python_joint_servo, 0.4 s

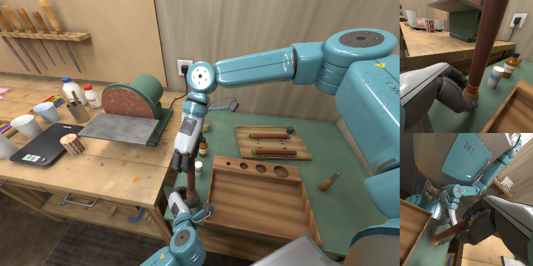R joints 109 37 -110 101 135 -67 -82, 390 -106 232, 2 0 -100, -65 76 -1, 36, tips 15 21 125, 21 73 125, 4 72 125. L joints 21 4 -75 95 -38 -75 135, 395 -99 29, 45 -60 -67, -80 -60 0, 33, tips 14 -19 124, 21 -67 125, 5 -68 125. Torso joints 340. Base. Head -22 44. Camera 133 -31 600, 67 -27 -69, -38 -93 0
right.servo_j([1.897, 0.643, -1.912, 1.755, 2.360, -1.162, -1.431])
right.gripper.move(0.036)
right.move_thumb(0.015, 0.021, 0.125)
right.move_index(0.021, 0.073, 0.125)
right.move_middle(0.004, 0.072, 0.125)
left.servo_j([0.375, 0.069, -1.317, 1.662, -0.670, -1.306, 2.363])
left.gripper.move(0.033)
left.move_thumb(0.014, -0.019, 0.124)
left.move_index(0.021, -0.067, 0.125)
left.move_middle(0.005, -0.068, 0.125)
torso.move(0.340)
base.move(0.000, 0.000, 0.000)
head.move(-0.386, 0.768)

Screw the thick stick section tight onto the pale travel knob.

right.servo_j([1.880, 0.613, -1.886, 1.722, 2.357, -1.249, -1.536])
right.move_thumb(0.015, 0.021, 0.124)
right.move_middle(0.004, 0.073, 0.125)
left.servo_j([0.375, 0.067, -1.319, 1.652, -0.671, -1.303, 2.365])
left.gripper.move(0.018)
left.move_thumb(0.014, -0.049, 0.116)
left.move_index(0.020, -0.048, 0.118)
left.move_middle(0.005, -0.060, 0.123)
